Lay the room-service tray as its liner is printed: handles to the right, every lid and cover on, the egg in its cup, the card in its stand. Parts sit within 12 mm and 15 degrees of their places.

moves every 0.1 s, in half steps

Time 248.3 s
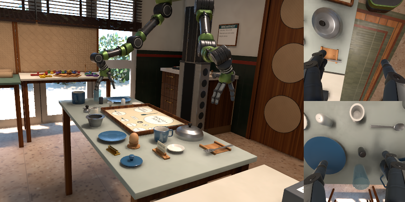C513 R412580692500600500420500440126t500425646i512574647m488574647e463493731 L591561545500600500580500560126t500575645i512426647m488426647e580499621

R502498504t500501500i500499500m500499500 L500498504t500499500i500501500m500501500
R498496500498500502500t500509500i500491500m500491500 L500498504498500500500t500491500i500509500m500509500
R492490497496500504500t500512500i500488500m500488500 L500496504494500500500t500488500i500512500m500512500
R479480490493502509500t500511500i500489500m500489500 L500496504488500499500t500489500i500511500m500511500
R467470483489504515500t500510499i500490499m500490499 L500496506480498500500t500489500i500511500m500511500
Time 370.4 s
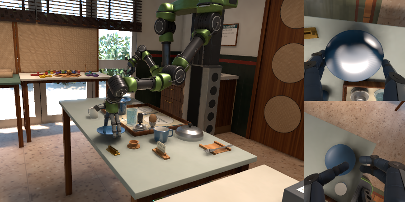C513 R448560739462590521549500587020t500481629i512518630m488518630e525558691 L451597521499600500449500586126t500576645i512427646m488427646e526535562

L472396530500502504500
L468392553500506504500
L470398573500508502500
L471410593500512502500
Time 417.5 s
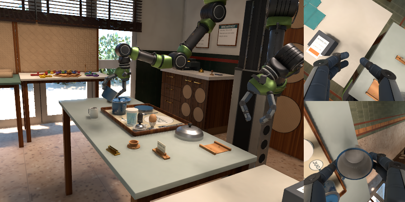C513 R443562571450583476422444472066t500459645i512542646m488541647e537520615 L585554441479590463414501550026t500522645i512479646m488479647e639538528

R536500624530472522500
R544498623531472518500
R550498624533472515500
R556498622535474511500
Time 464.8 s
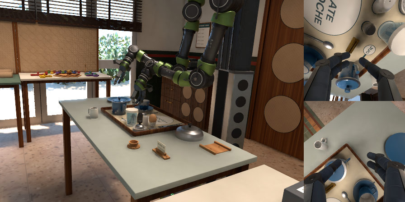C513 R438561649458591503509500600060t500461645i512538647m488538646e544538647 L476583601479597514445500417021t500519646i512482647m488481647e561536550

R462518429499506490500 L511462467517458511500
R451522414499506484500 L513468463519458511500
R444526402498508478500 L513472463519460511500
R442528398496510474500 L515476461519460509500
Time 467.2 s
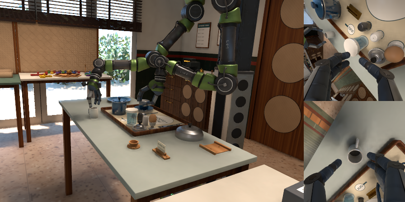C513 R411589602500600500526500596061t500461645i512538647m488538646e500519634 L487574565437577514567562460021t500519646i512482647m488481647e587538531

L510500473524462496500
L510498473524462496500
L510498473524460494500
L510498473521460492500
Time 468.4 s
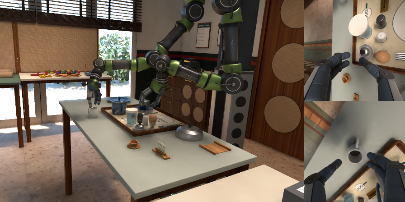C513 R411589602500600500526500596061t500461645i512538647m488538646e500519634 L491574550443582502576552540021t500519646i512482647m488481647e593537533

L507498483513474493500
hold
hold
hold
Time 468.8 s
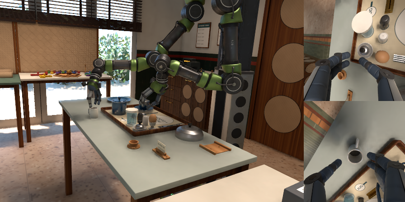C513 R411589602500600500526500596061t500461645i512538647m488538646e500519634 L491574549445583501573548549021t500519646i512482647m488481647e594537534

L503498492508486497500
L507498481514472495500
L508498475519464490500
L510500473519462490500
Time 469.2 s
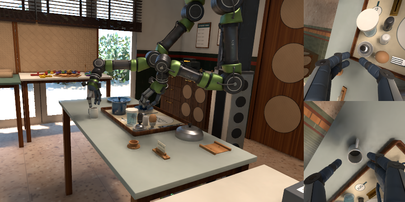C513 R411589602500600500526500596061t500461645i512538647m488538646e500519634 L492573546448585499566541563021t500519646i512482647m488481647e594537535

L510500475521460490500
L510500475519460490500
L508498475519458490500
L508498473519460490500
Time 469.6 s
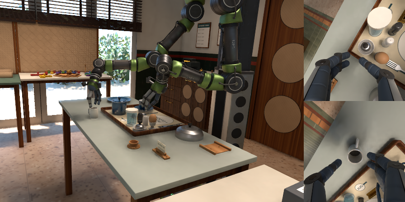C513 R411589602500600500526500596061t500461645i512538647m488538646e500519634 L494574541454589498549528582021t500519646i512482647m488481647e595537537

L508498473519460490500
L508498473519460492500
L508498473517458493500
L510498473517458493500
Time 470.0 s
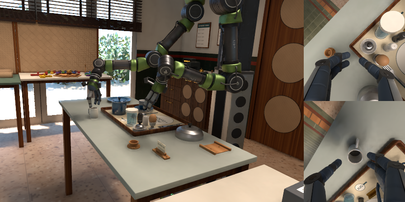C513 R411589602500600500526500596061t500461645i512538647m488538646e500519634 L495574536459591497528515595021t500519646i512482647m488481647e596537539

L510498473517458491500
L510498473517458491500
L508500473517458493500
L508500473517458493500
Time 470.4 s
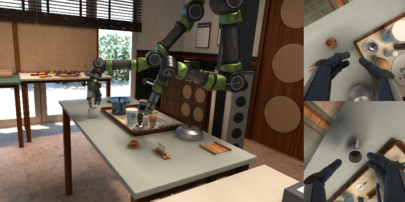C513 R411589602500600500526500596061t500461645i512538647m488538646e500519634 L496574531465594498503504600021t500519646i512482647m488481647e596537541

L510500471517458493500
L510498471517458493500
L510498471515458493500
L510498471515458493500
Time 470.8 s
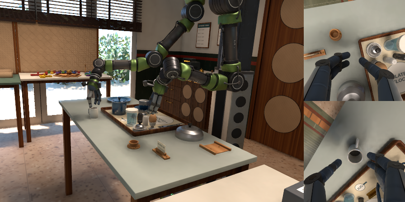C513 R411589602500600500526500596061t500461645i512538647m488538646e500519634 L498574526470595499477493597021t500519646i512482647m488481647e597536543

L510498471515458493500
L510498469515458493500
L510498469514458495500
L512500469514458495500
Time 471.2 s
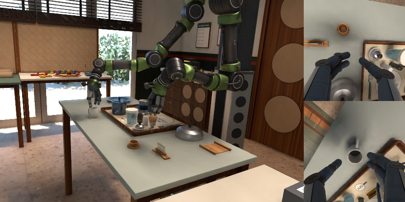C513 R411589602500600500526500596061t500461645i512538647m488538646e500519634 L499573521474597501452486587021t500519646i512482647m488481647e597536546

L512500469513458493500
L511500467513458493500
L511498467513456493500
L511500465513456493500
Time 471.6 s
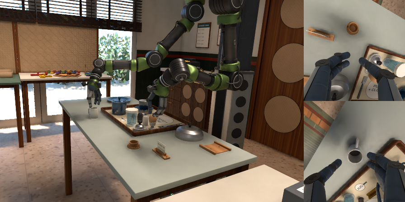C513 R411589602500600500526500596061t500461645i512538647m488538646e500519634 L501573515478597504431481570021t500519646i512482647m488481647e597536548

L511500465513456493500
L511500463513458493500
L513498463511456493500
L513498461511456493500
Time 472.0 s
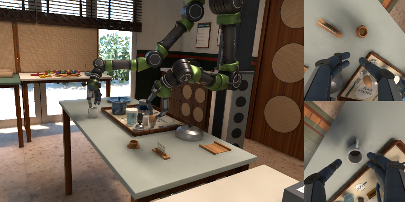C513 R411589602500600500526500596061t500461645i512538647m488538646e500519634 L503574508481598506414480547021t500519646i512482647m488481647e596536550

L513500461511456493500
L513502459511456493500
L515504457511456493500
L515506455511456493500
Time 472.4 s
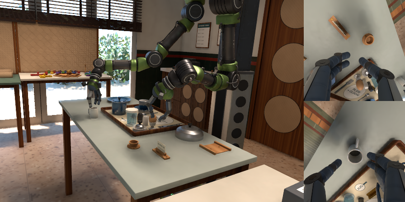C513 R411589602500600500526500596061t500461645i512538647m488538646e500519634 L505574501483598509404481520021t500519646i512482647m488481647e594536551

L515508455511458493500
L516510453511458491500
L516514453509456491500
L516520453509456489500
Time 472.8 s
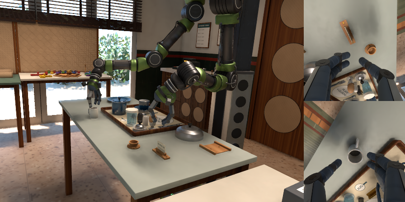C513 R411589602500600500526500596061t500461645i512538647m488538646e500519634 L508576492485598512401486493021t500519646i512482647m488481647e591537550

L515528455511456489500
L515534457511458489500
L511542463511458491500
L510548469509460491500
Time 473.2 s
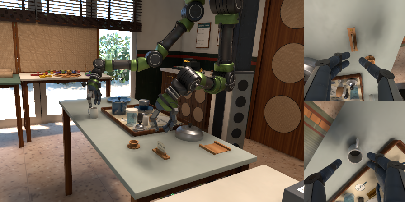C513 R411589602500600500526500596061t500461645i512538647m488538646e500519634 L510583485487598516406493467021t500519646i512482647m488481647e589537549

L507546481507466491500
L505540490507472491500
L504528496504480494500
L502518498502486496500
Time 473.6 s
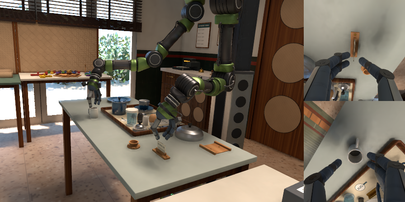C513 R411589602500600500526500596061t500461645i512538647m488538646e500519634 L510590483489598518412499452021t500519646i512482647m488481647e588537547

L502508500
hold
hold
hold
R502504502
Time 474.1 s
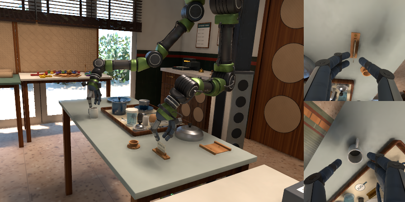C513 R411589602500600500526500596061t500461645i512538647m488538646e500519634 L510591483490598518414500450021t500519646i512482647m488481647e588537547

R502512502
R502526502
R502536502498502500500
R502540502
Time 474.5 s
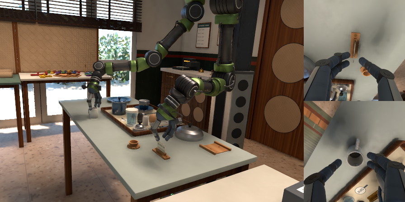C513 R411594603500600500527500596061t500461645i512538647m488538646e499518634 L510591483490598518414500450021t500519646i512482647m488481647e588537547

R502534502
R502524502500500500500
R502516500
hold
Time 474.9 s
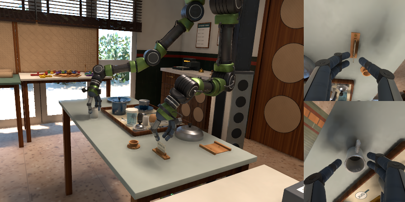C513 R411599603500600500527500596061t500461645i512538647m488538646e497516634 L510591483490598518414500450021t500519646i512482647m488481647e588537547

R502502500
hold
Rt500504500i500496500m500496500
Rt500505500i500495500m500495500
Rt500505500i500495500
Rt500505500i500495500m500495500
Rt500505500i500495500m500495500
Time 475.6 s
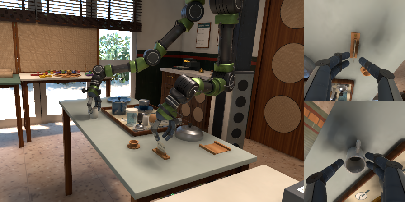C513 R411599603500600500527500596052t500465645i512534647m488534646e497516634 L510591483490598518414500450021t500519646i512482647m488481647e588537547

Rt500505500i500495500m500495500
Rt500505500i500495500m500495500
Rt500505500i500495500m500495500
Rt500501500i500495500m500500501
Rt500503499i500498499m500498499
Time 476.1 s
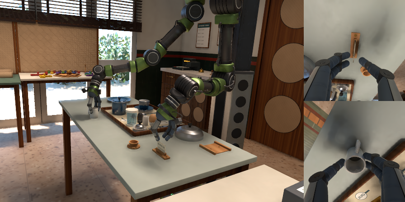C513 R411599603500600500527500596042t500470646i512529647m488529647e497516634 L510591483490598518414500450021t500519646i512482647m488481647e588537547

Rt500507498i500496499m500496499
Rt500509497i500495498m500494498
Rt500508498
Ri500494499m500494499
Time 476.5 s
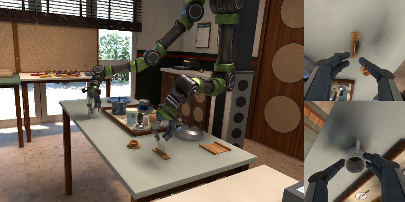C513 R411599603500600500527500596040t500471645i512529647m488529646e497516634 L510591483490598518414500450021t500519646i512482647m488481647e588537547

hold
hold
R502490502
R504478502
R506456500500504500500
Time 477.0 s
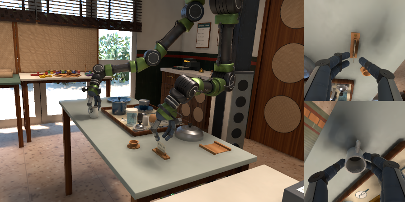C513 R411597603500600500527500596040t500472645i512529647m488529647e498517634 L510591483490598518414500450021t500519646i512482647m488481647e588537547

R514436499500508500500
R530418494500512500500
R551410490500516500500
R577418484500522500500
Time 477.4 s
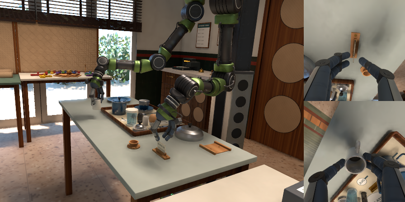C513 R417583601500600500535500594040t500472645i512529647m488529647e506523634 L510591483490598518414500450021t500519646i512482647m488481647e588537547

R601436478500528500500
R616460475500534500500
R622480472500536500500
R624498472500536500500
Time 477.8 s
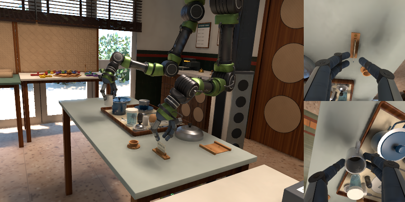C513 R437577597499600500553500585040t500472645i512529647m488529647e526533635 L511591483490598518414500450021t500519646i512482647m488481647e588537547

R622512472500534498500
R612534475500528498500
R599550478500524500500
R571562486500518500500
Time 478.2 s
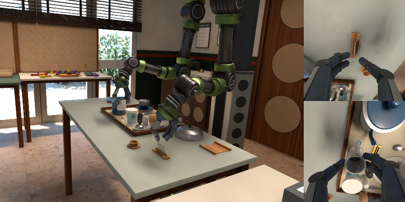C513 R456583592500600500567500574040t500472645i512529647m488529647e545538639 L511591483490598518414500450021t500519646i512482647m488481647e588537547

R544562493500512500500
R520548496
R510534499500504500500
R504516500500502500500
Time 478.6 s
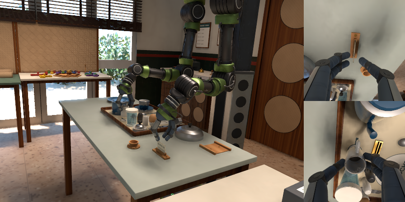C513 R460591592500600500570500571040t500472645i512529647m488529647e551538641 L510591483490598518414500450021t500519646i512482647m488481647e588537547

hold
hold
hold
R500504500
R500510500
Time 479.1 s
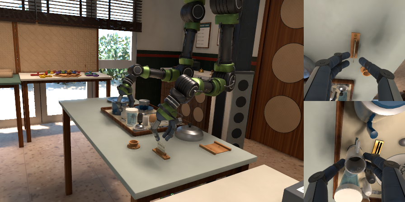C513 R460592591500600500570500571040t500472645i512529647m488529647e551538641 L510591483490598518414500450021t500519646i512482647m488481647e588537547

R500518500500498500500
R502522502
R502522502
R502516502
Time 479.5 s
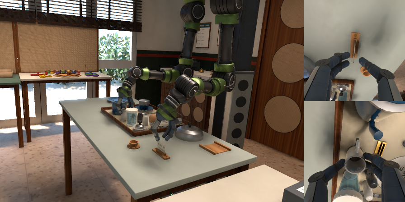C513 R460596591500600500570500572040t500472645i512529647m488529647e551538641 L510591483490598518414500450021t500519646i512482647m488481647e588537547

R502510500
R500506500t500505500i500495499m500495499
Rt500502500i500498500m500498500
Rt500499500i500501500m500501500
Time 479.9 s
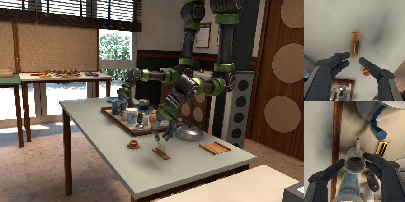C513 R460598591500600500570500572041t500471645i512529647m488529647e550538641 L510591483490598518414500450021t500519646i512482647m488481647e588537547

R502500502t500498499i500503500m500502500
Rt500497500i500504500m500504500
Rt500496500i500505500m500505500
Rt500495500i500505500
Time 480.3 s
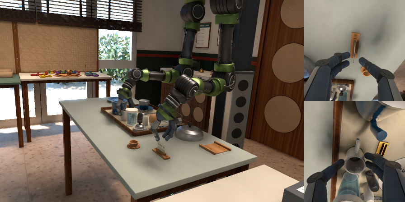C513 R460598591500600500570500572049t500467645i512533647m488533647e550538641 L510591483490598518414500450021t500519646i512482647m488481647e588537547

Rt500496500m500503500
hold
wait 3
R502490502 L502504502
R502478502 L502512504502500500500
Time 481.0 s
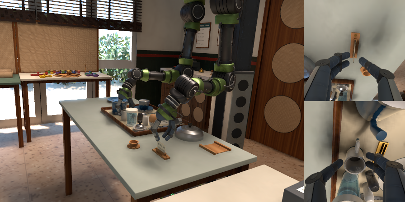C513 R460597591500600500570500572054t500464645i512535647m488535647e551538641 L510591483490598518414500450021t500519646i512482647m488481647e588537547

R502460502500498502500 L502526504
R500446500500494502500 L500534504
R498436500500482502500 L500538502
R496432498502472502500t500504500i500496500m500496500 L500532502
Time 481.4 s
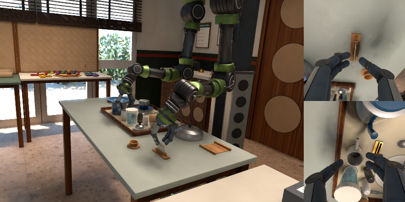C513 R460589591499600500567500574054t500464645i512535647m488535647e551538641 L510596483490598519414501450021t500519646i512482647m488481647e588537547

R492436499502462504500t500512500i500488500m500488500 L502524502
R490442497502458504500i500488500m500488500 L502516502t500495500i500505500m500505500
R488450497502456504500t500501500i500498500m500499500 Lt500494500m500506500
R486456497502454504500t500505499i500495499m500496499 Lt500494500i500505500m500506500
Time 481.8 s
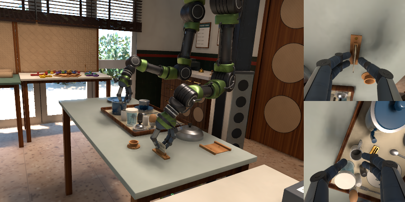C513 R458579591497600501547501588034t500474645i512526647m488525647e546538639 L510600483490598519414501450015t500516646i512484647m488484647e588538547

R484462497502454506500t500501500i500498500m500499500 Lt500494500i500506500m500506500
R482466495502454506500t500505499i500495499m500495499 Lt500494500i500506500m500506500
R480468496500454504500t500506499i500494499m500494499 Lt500494500i500506500m500506500
R480470496500454504500t500499500i500499500m500500501 Lt500494499i500506499m500507499
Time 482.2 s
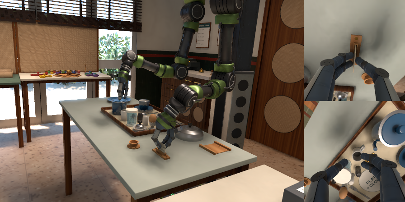C513 R455573590493600501523500597030t500476645i512523646m488523646e540537637 L510600483490598519414501450003t500510646i512490647m488490647e588537547

R478472496500454504500t500502500i500498500m500498500 Lt500498499i500502499m500502499
R475474494500456506500t500497501i500501500m500502500 Lt500495497i500503498m500504498
R471474494498456506500t500502500i500498500m500498500 Lt500492496i500505497m500506497
R467474493498456506500t500505499i500496499m500496499 Lt500491496i500506498m500507497
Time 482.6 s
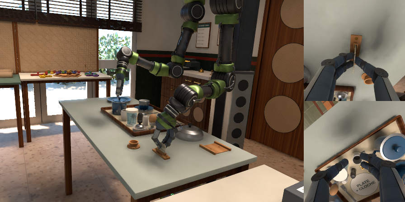C513 R450568589489599499492500600028t500477645i512521646m488522646e533535635 L510600483490598519414501450000t500508645i512492646m488492647e588537547

R461470493498456504500t500508498i500494499m500494499 Li500506498
R459470491498458504500t500499501i500502501m500501501
R459470491498462504500m500503501
R463472493498470504500
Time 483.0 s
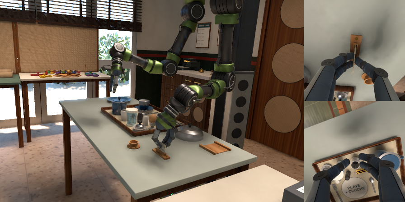C513 R442563587487599495466501594023t500480645i512520646m488520646e523531632 L510600483490598519414501450000t500507645i512492646m488493647e588537547

R471476494500478502500i500502500
R482484497500488502500 L502498500
R492490499500494500500t500499500
hold
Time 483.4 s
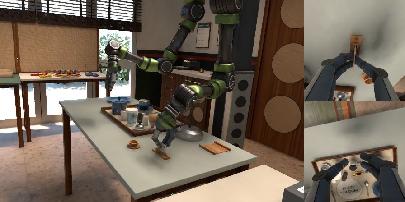C513 R438560586487599493457500590027t500477645i512522647m488522647e517529631 L510600483490598519414501450000t500507645i512492646m488493647e588537547

hold
hold
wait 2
L502492502
L502480502
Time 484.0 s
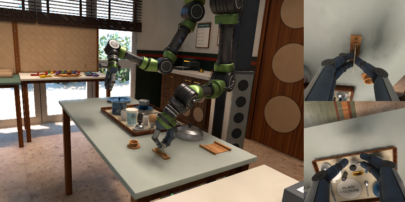C513 R438560586487599493457501590028t500477645i512522647m488522647e517528631 L510599483490598519414501450000t500507645i512492646m488493647e588537547

L502460500500500502500
L502440500498500502500
L504416498
L506398498498500502500
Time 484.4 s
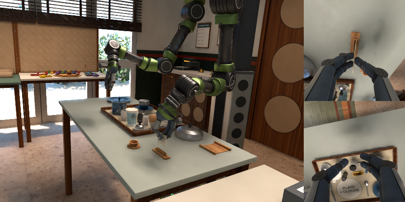C513 R438560586487599493457501590028t500477645i512522647m488522647e517528631 L510590483489598518414499450000t500507645i512492646m488493647e588537548

L511386489
L515382483498500500500
L522390472500502496500
L529402462504502494500
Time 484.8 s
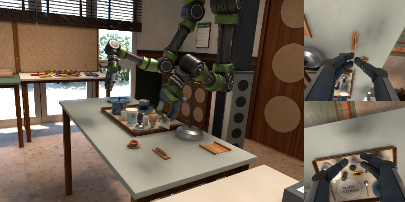C513 R438560586487599493457501590028t500477645i512522647m488522647e517528631 L513570480488598517414498450000t500507645i512492646m488493647e586538546

L531422459505500492500
L529440464505500492500
L522460474506500494500
L515474483504500496500
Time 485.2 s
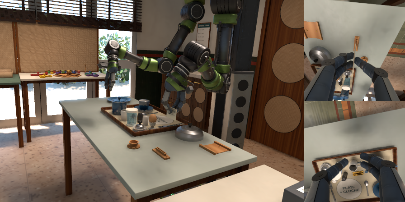C513 R438560586487599493457501590028t500477645i512522647m488522647e517528631 L518558473493598520414504450000t500507645i512492646m488493647e579539538

R502500502 L507486491
hold
hold
L502498502
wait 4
L500498504
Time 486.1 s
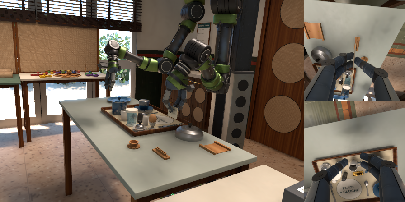C513 R438560586487599493457501590028t500477645i512522647m488522647e517528631 L518557472494598521414505450000t500507645i512492646m488493647e578539536

hold
hold
hold
hold
B501496500
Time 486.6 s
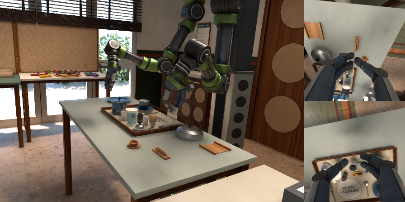C513 R438560586487599493457501590028t500477645i512522647m488522647e517528631 L518557473494598521414505450000t500507645i512492646m488493647e578539536

B502489500
B502481500
B503473500
B505466500
